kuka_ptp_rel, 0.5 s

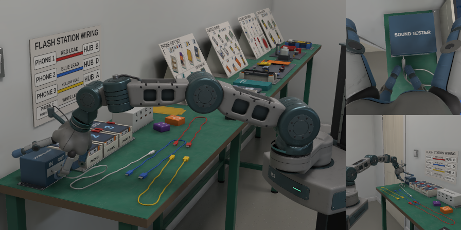R joints -30 52 65 37 24 52 146, 760 -244 58, 28 -38 -88, -93 11 -34, 125, tips 0 -126 136, 128 0 134, 0 18 157, -21 0 159. Torso joints 568. Base. Camera 1118 1113 645, -45 -84 -29, -89 46 3

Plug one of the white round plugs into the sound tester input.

PTP_REL {A1 -4.46, A2 5.98, A3 -0.08, A4 0.70, A5 -3.14, A6 -1.34, A7 -1.97}
GRIP(126.7)
SET_middle({middle_x 0.0, middle_y 1.1, middle_z 0.7})
